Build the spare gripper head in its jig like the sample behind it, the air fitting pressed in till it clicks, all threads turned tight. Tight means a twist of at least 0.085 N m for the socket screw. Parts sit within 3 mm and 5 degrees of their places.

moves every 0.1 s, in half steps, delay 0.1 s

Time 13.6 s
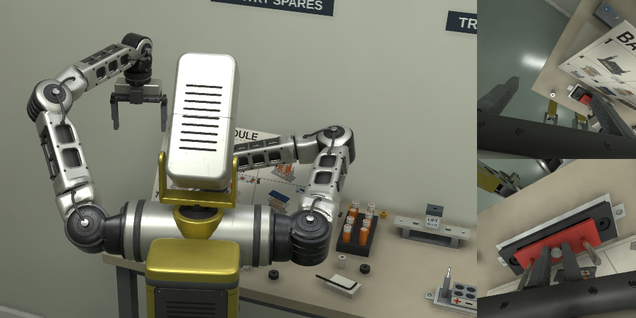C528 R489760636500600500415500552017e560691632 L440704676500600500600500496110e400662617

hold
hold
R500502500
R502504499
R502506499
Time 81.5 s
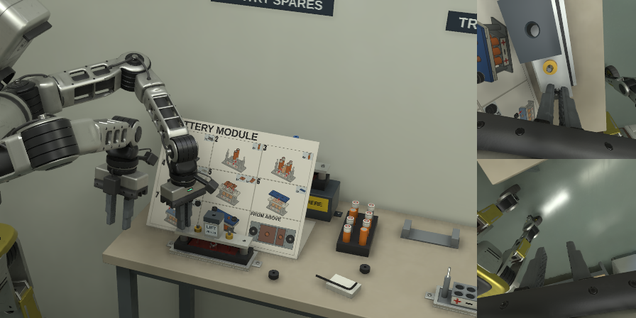C528 R437725595492598485588500453032e419647539 L470755643500600500425500434009e434673699

hold
hold
L500502500500500500510
hold
hold
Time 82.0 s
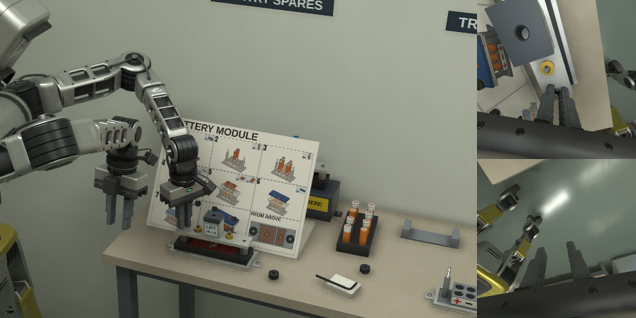C528 R437726595492598485588500453032e419647539 L470755643500600500422500437013e434673699

hold
hold
hold
L502476504500496500500
L504450509500490500500
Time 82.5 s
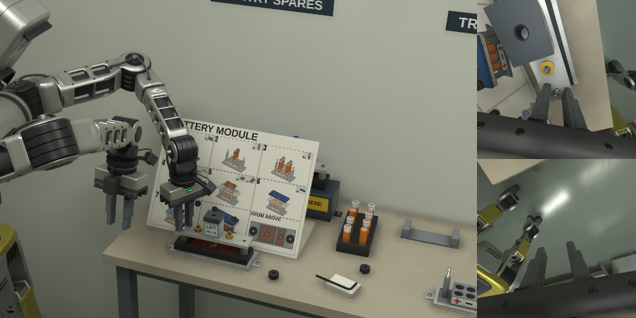C528 R437726595492598485588500453032e419647539 L470755643500600500423500436019e434673699

L509428525500472500500
L517412543500452500503
L522404554500440500500e469464529
L524404559500432500504
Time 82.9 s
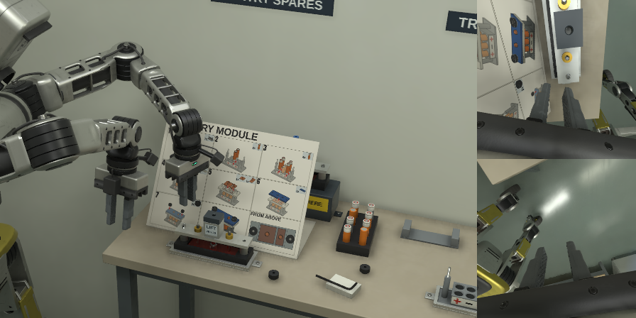C528 R437726595492598485588500453032e419647539 L473738650500600500442500418022e430668704

L526408563501430502500
L527410565501428502500
L528410567502426499500
L528412568502424499500
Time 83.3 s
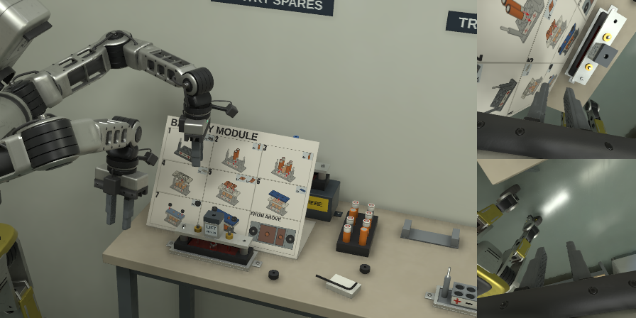C528 R437726595492598485588500453032e419647539 L478717664500600500494500400024e423662709

L531420574500422500500e487472501
L533428579500418500504
L536444589500414500500
L539464597501414502500
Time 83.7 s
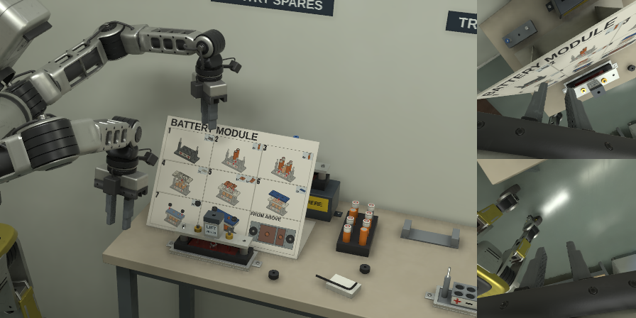C528 R437726595492598485588500453032e419647539 L485700681500600499553499415028e420657710

L538500599503416501500
L536536596502418499500
L527568584502414499500
L515590568502410499500e502528510
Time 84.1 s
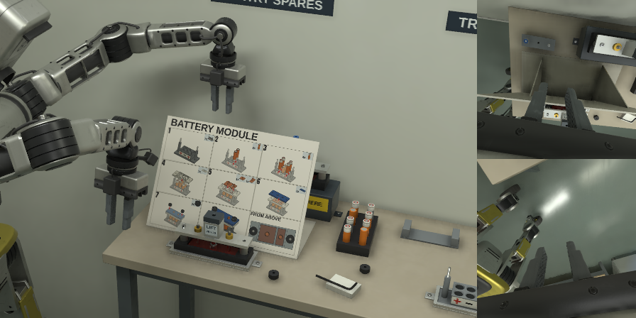C528 R437726595492598485588500453032e419647539 L493702702500600499594500465028e422658709

L503606547502408499500
L494610531502408499500
L487612521502412499500
L483610512500416500500
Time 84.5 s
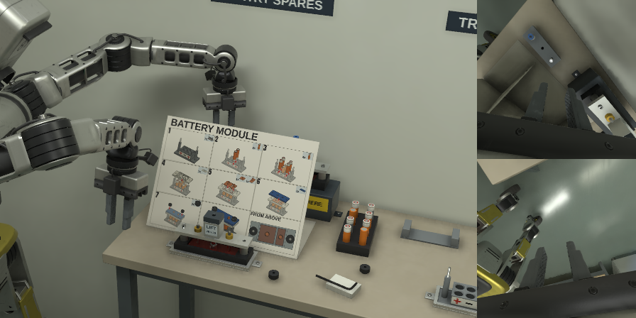C528 R437726595492598485588500453032e419647539 L493725712499600500594500534028e421665712

L483604506499420498500
L485594505501428497500
L487578501500442500500
L488560499500456500500
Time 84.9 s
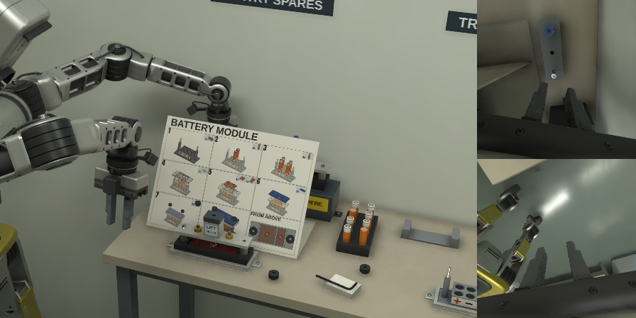C528 R437726595492598485588500453032e419647539 L489747713500600500560500580028e420673715

L494538496500474500500
L497520499
hold
hold
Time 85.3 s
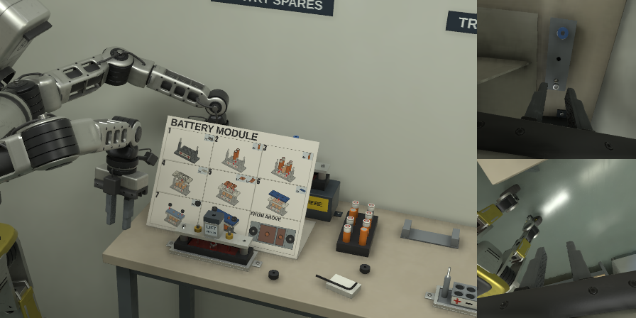C528 R437726595492598485588500453032e419647539 L488755713500600500546500589028e420676715

hold
L499516498
L499530498
L499524498
L500512500
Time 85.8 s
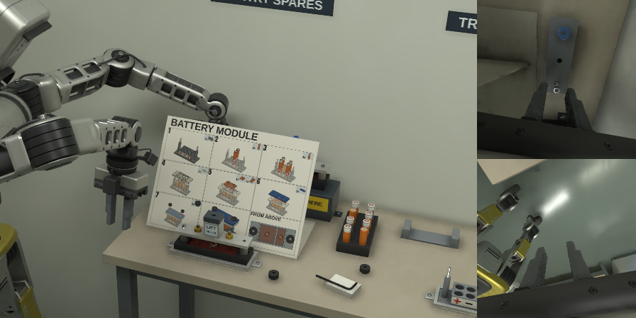C528 R437726595492598485588500453032e419647539 L488758713500600500547500588028e421677714

L502504499
hold
hold
L500500500500500500472
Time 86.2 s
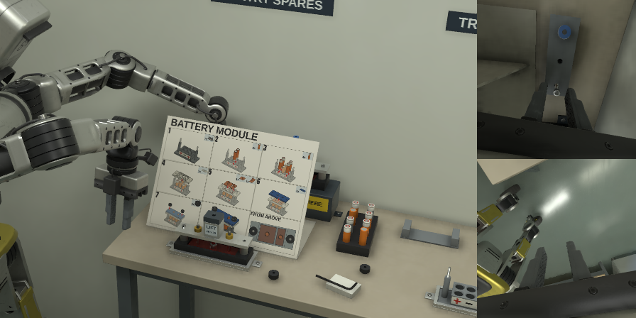C528 R437726595492598485588500453032e419647539 L488760712500600500547500588028e422678714

hold
hold
hold
hold
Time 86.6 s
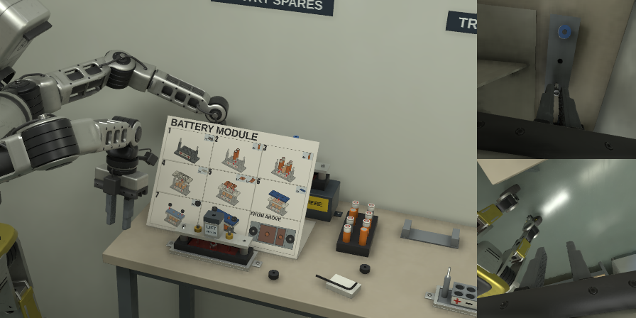C528 R437726595492598485588500453032e419647539 L488760712500600500547500588009e422678714

hold
L498480501
L500460500
L503442503500498500500
L507432506500496500500
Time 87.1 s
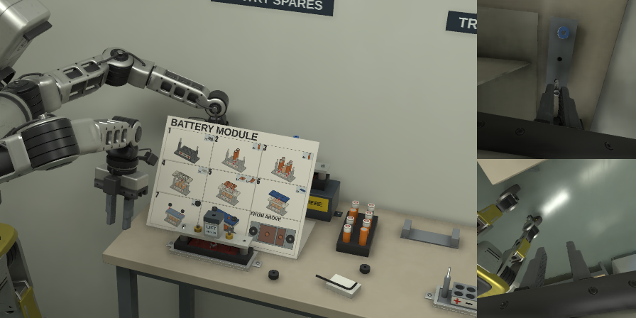C528 R437726595492598485588500453032e419647539 L488754712500600500547500588009e420676715

L511412506500492500500
L515392504500488500500
L517384503500484500500
L518384501501482502500
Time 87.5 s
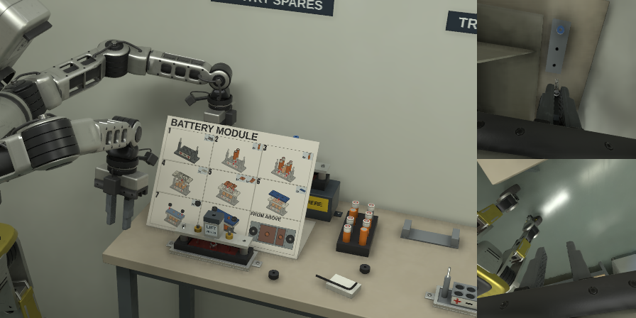C528 R437726595492598485588500453032e419647539 L491732714500600500540500592009e419670715

L516384493501476502500
L516386482500468500500
L514390467502454499500e518450466
L510396454500440500500e518448461
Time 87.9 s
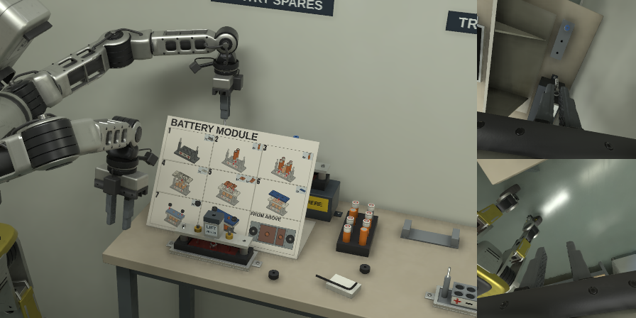C528 R437726595492598485588500453032e419647539 L495707711500600500519500598009e422662710

L506406436500426500500
L505422419501416502500
L507454407501408502500
L508488400500404500500
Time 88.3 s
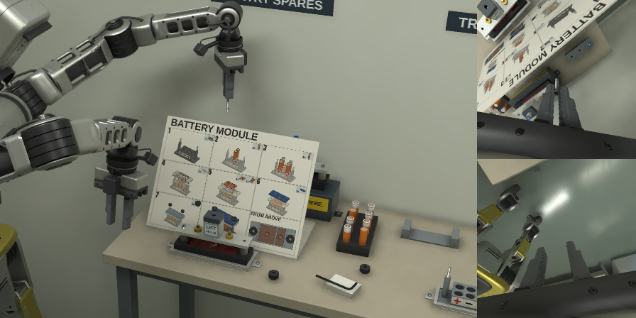C528 R437725595492598485588500453032e419647539 L496688696500600500461500592009e426652702

L511522398499406498500
L516546399500410500500
L518564402498416501500e526506464
L516574408497424499500e523508468
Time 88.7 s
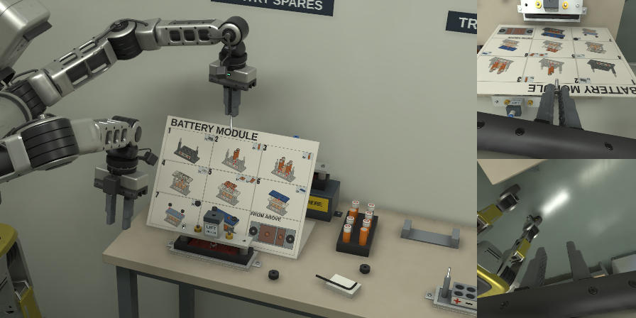C528 R437725595492598485588500453032e419647539 L499694673500600501411499545009e430650695

L514580415499430498500
L516582418500432500500
L516582418500436500500
L516582423499438498500
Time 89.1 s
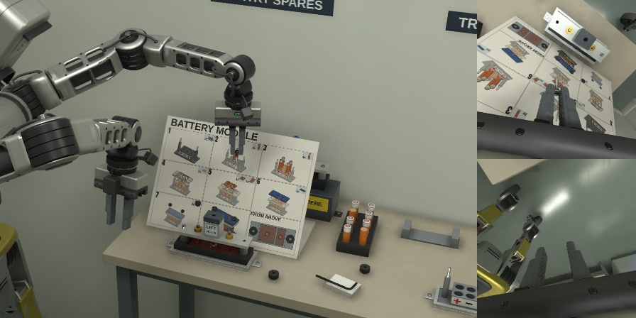C528 R437726595492598485588500453032e419647539 L503712654500600501400500494009e437653686

L516578427499440498500
L515574432497444499500
L513572435500450500500
L510568443500456500500
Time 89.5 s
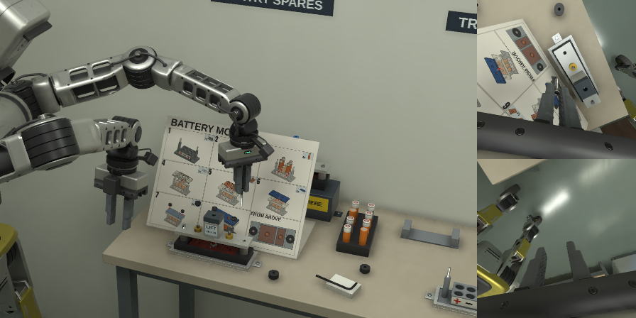C528 R437726595492598485588500453032e419647539 L506729638500600500412500452009e443661674

L508562455499464498500
L508556468499472498500
L503538483500484500500
L502520495
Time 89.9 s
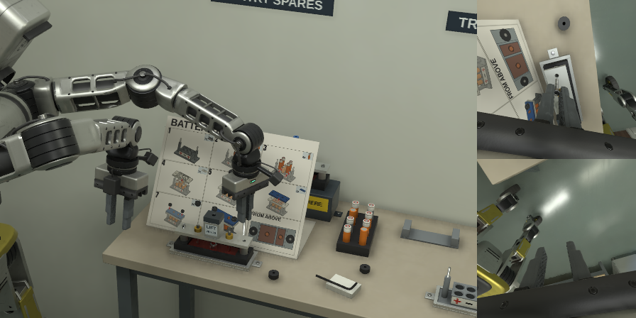C528 R437726595492598485588500453032e419647539 L508742629500600500427500431009e446669663

L500508500
hold
hold
hold
L501502502
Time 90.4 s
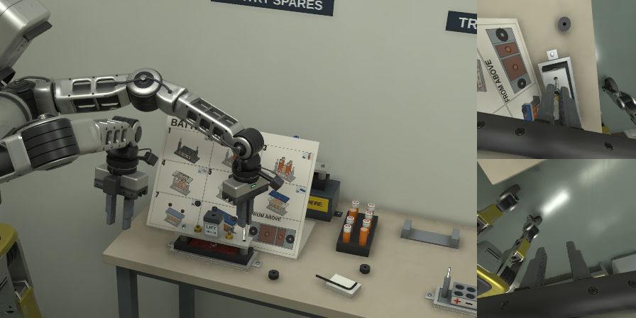C528 R437726595492598485588500453032e419647539 L508744629500600500428500431009e447671662

L501508502
L501512502
L500512500
L500512500
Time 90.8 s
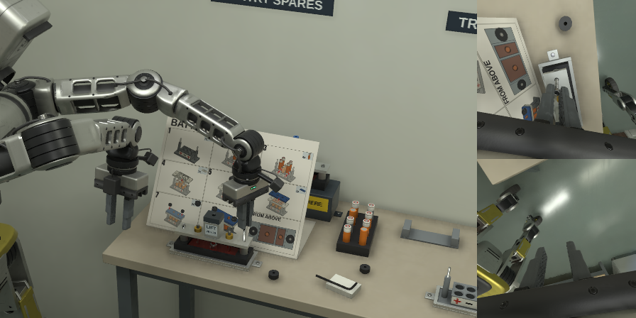C528 R437726595492598485588500453032e419647539 L508746629500600500428500431009e447672662

L500512500
L500508500
hold
L500500500
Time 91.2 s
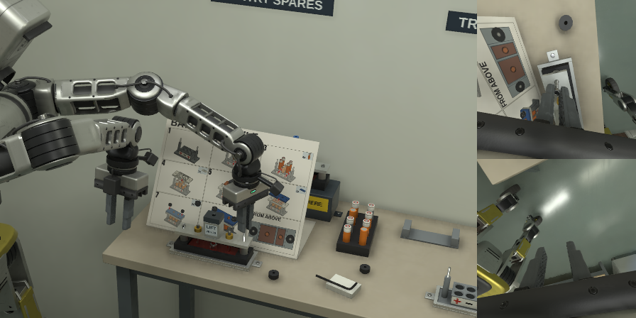C528 R437726595492598485588500453032e419647539 L508748629500600500428500431009e447673662

hold
L500502500
L500512500
L500522500
L500528500
L500528500
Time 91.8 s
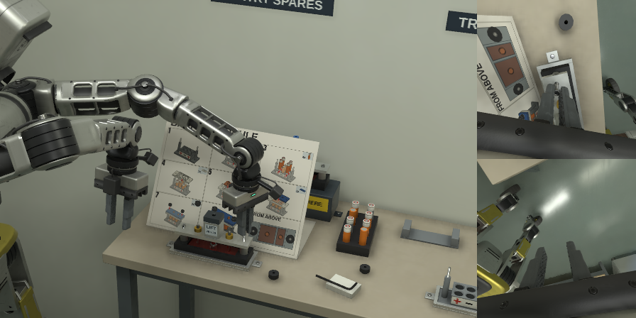C528 R437726595492598485588500453032e419647539 L508751629500600500428500431009e447675662

L500522500
L500514500
L500506500
hold
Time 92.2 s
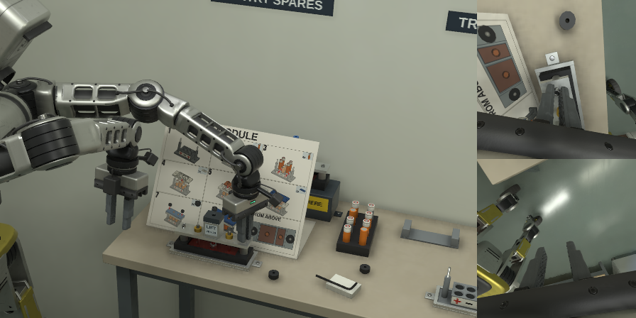C528 R437726595492598485588500453032e419647539 L508755629500600500428500431009e447678661

hold
L500502500500546500500
L500502500500592500500
L500502500500608500500
L500502500500610500500
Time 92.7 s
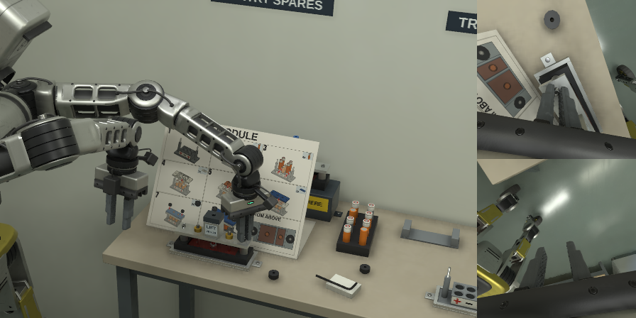C528 R437726595492598485588500453032e419647539 L508755629500600500409500459009e447678661

L500502500500610500500
L498502501500610500500
L498502501500608500500
L498502501500608500500
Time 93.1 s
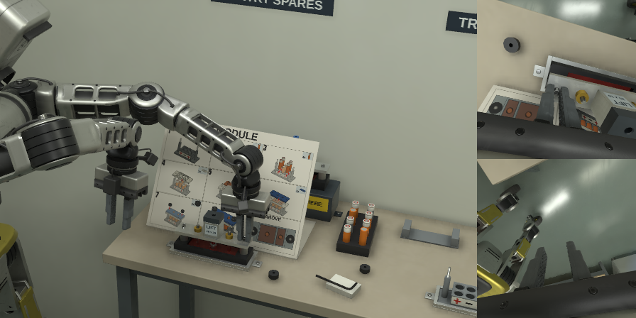C528 R437726595492598485588500453032e419647539 L508755629500600500409500541009e447680662

L498502501500610500500
L498502501501610502500e500500496
L498502501501610502500
L498502501500610500500
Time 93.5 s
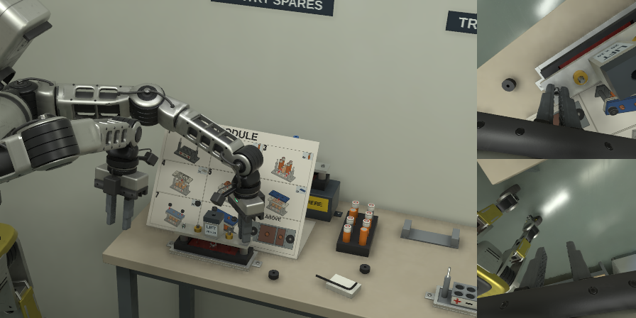C528 R437726595492598485588500453032e419647539 L508755629500600500469500595009e447680662

L498500501500610500500
L498500501500610500500
L498500501500608500500
L498500501500608500500
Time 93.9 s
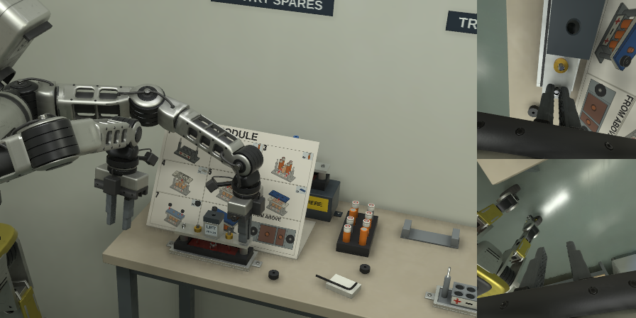C528 R437726595492598485588500453032e419647539 L508755629500600500559500581009e447681663

L498500501500610500500
L498500501502610499500
L499500503502610499500
L499500503501610502500
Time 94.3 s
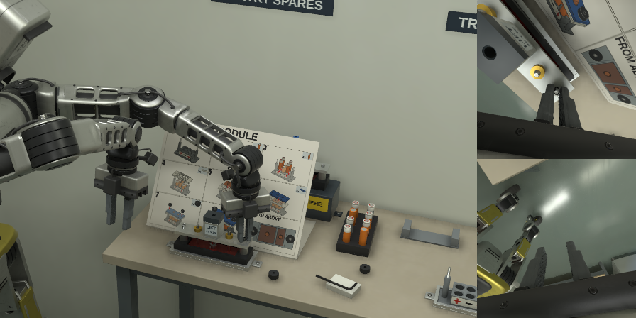C528 R437726595492598485588500453032e419647539 L508755629501600500598499521009e447682664

L499500503501608502500
L499500503500608500500
L501500502500610500500
L501500502502610499500
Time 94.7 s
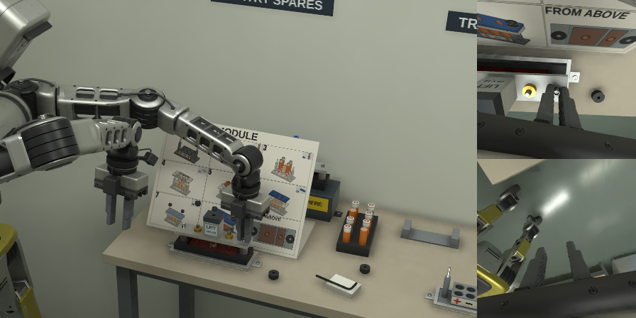C528 R437726595492598485588500453032e419647539 L508755629500600500581499442009e447683664

L500500500502610499500
L500500500500610500500
L500500500501608502500e498496496
L500500500501600502500
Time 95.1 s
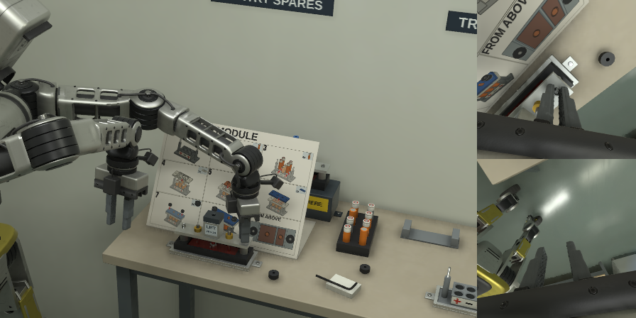C528 R437726595492598485588500453032e419647539 L508755629500600500510500401009e447684664

L500500500500564500500
hold
hold
hold
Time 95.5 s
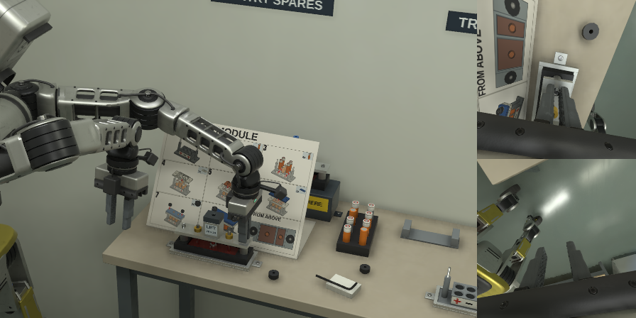C528 R437725595492598485588500453032e419647539 L508755629500600500463500407009e447684664

L500500500500500500510
L500502500500494500500
L500502500500454500500
L500500500500412500500
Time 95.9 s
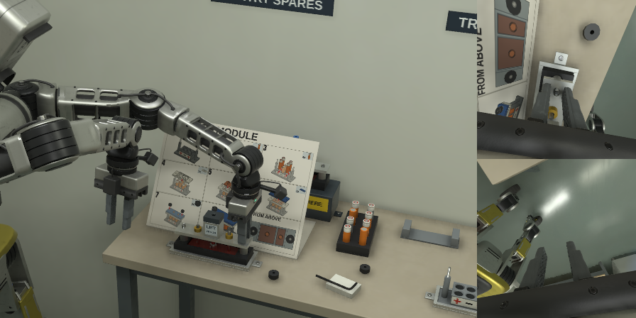C528 R437726595492598485588500453032e419648539 L508755629500600500469500405019e447684664

L500500500500394500500
L500500500500390500500
L500500500500390500500
L500500500500390500500
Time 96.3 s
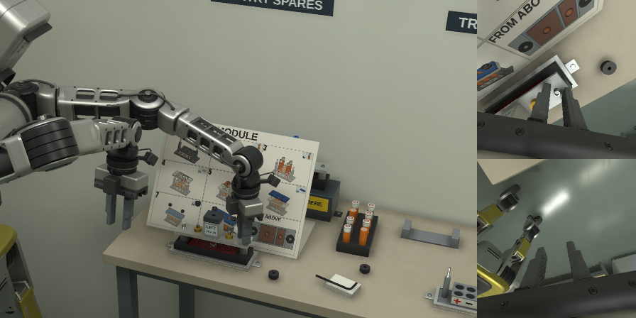C528 R437726595492598485588500453032e419648539 L508755629500600500547500412019e447684664

L500500500500390500500
L500500500500390500500
L500500500500392500500
L500500500500392500500e502490495
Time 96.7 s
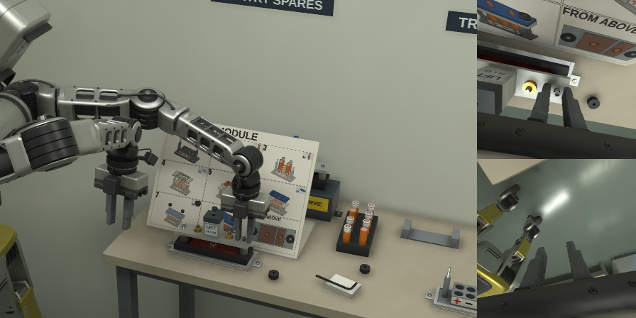C528 R437726595492598485588500453032e419648539 L508756629500600500597500476019e447683664

L500500500500390500500
L500500500500390500500
L500500500500390500500
L502498499502390499500
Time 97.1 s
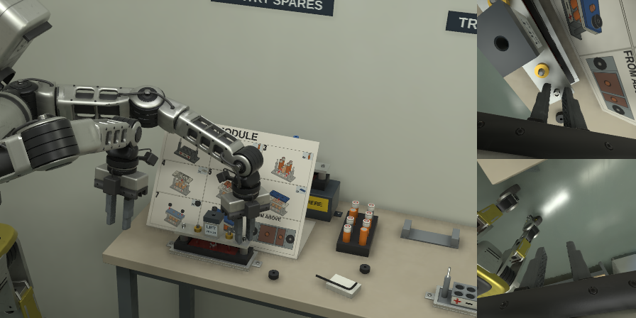C528 R437726595492598485588500453032e419647539 L508756629500600500583500556019e447682663

L500500500500392500500
L500500500500392500500
L500500500500390500500
L499500498500390500500
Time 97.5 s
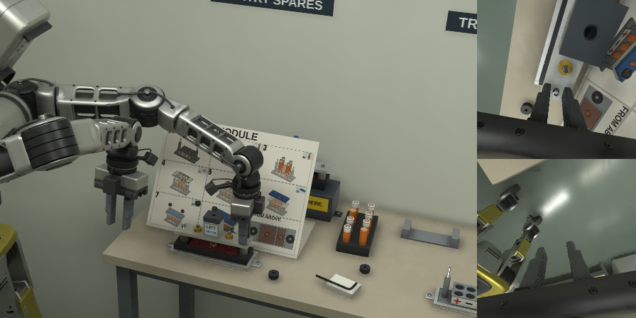C528 R437726595492598485588500453032e419647539 L508755629500600500515500599019e447681663

L500500500500390500500
L500500500500390500500
L500500500500390500500
L500500500500392500500
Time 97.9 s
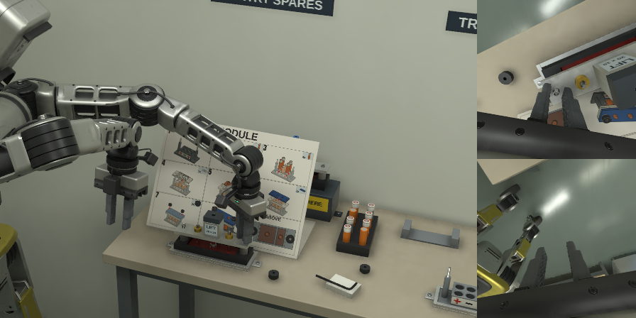C528 R437726595492598485588500453032e419647539 L508755629500600500436500577019e447681662

Re501500502 L500500500500392500500e501490493
L500500500500390500500
L500500500500390500500
L498500501501390502500
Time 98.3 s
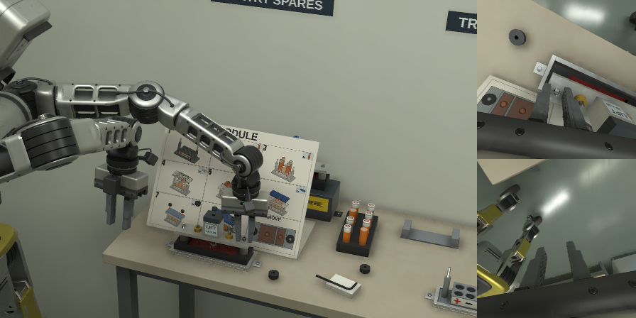C528 R437725595492598485588500453032e419647539 L508755629501600500400501504019e447679662

L500500500501392502500
L500500500500400500481
L500500500500438500500
L498500501500476500500
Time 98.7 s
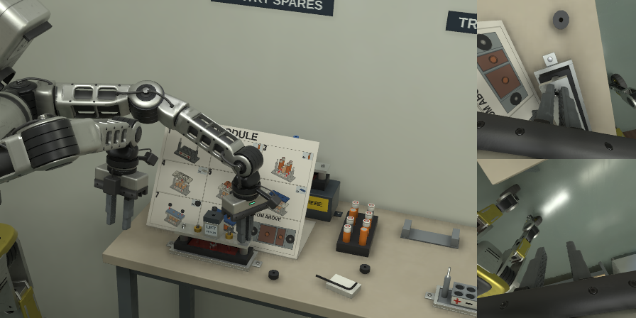C528 R437726595492598485588500453032e419647539 L508756629500600500425500434009e447678661

hold
hold
L498500501500548500500
L498500501500594500500
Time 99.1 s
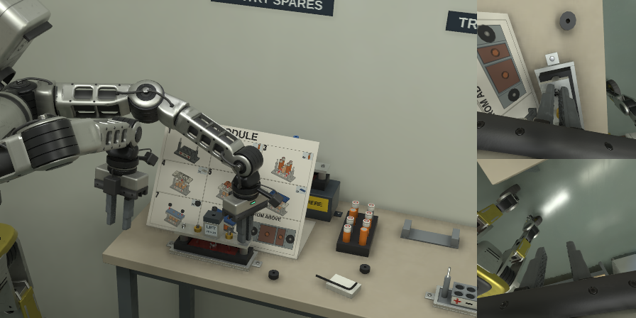C528 R437726595492598485588500453032e419647539 L508756629500600500425500434009e447678661

L498500501500610500500
L498500501500612500500
L498500501500610500500
L500500500500610500500
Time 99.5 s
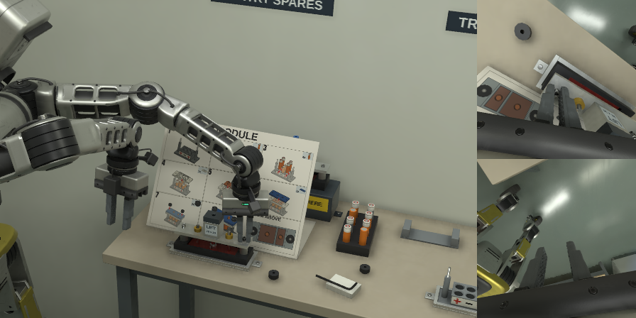C528 R437726595492598485588500453032e419647539 L508756629500600500402500520009e447680662

L500500500500610500500
L500500500500610500500
L498498501500610500500
L500498500500610500500
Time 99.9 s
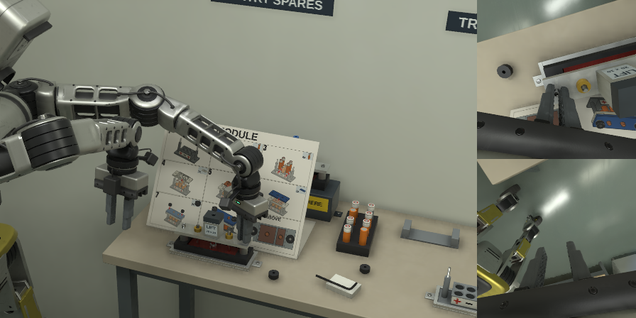C528 R437726595492598485588500453032e419647539 L508756629500600500441500581009e447681662

L500498500500610500500e501498497
L500498500500610500500
L500498500500608500500
L500498500500608500500
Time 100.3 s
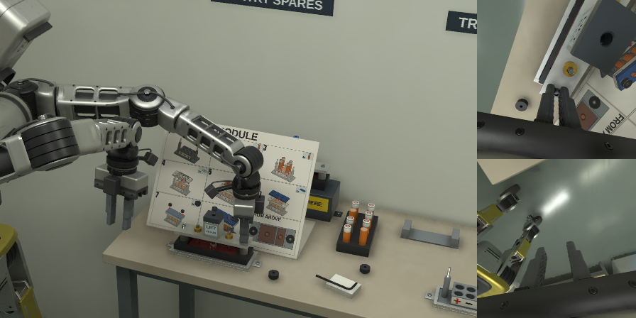C528 R437726595492598485588500453032e419647539 L508756629500600500521500598009e447681662

L500498500500610500500
L500498500500610500500
L500498500500610500500
L500498500498610501500
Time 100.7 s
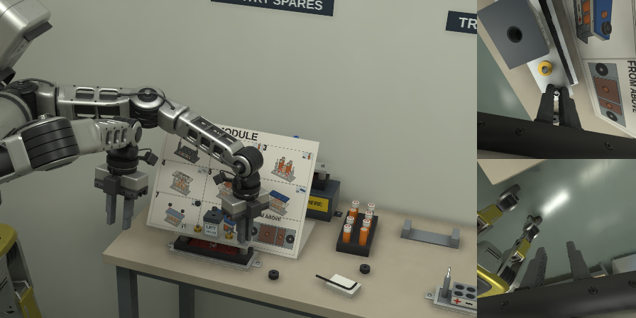C528 R437726595492598485588500453032e419647539 L508756629500600501587500550009e447682663

L500498500500610500500
L500498500500608500500
L500498500500608500500
L500498500500610500500
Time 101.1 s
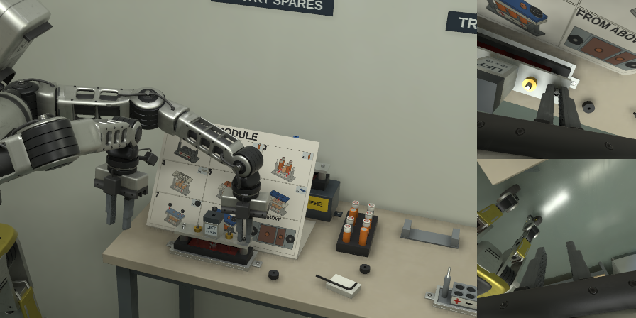C528 R437726595492598485588500453032e419647539 L508756629500600500595500470009e447683663

L500498500500610500500
L498498501500610500500
L498498501500610500500
L498498501500608500500e502494499
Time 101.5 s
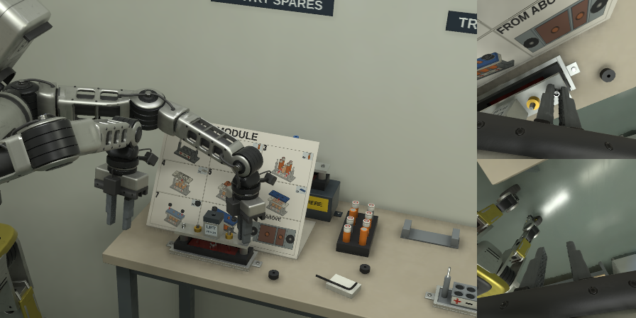C528 R437726595492598485588500453032e419647539 L508756629501600500541500409009e447684664

L498498501501608502500
L498498501501602502500
L498498501500564500500
L498498501500522500500
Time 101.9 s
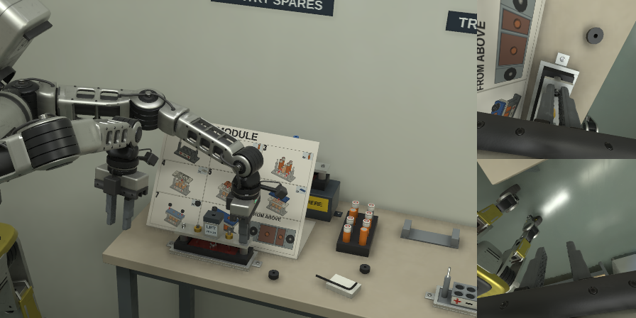C528 R437726595492598485588500453032e419647539 L508756629500600500466500406009e447684664

hold
hold
L498498501500500500510
hold
hold
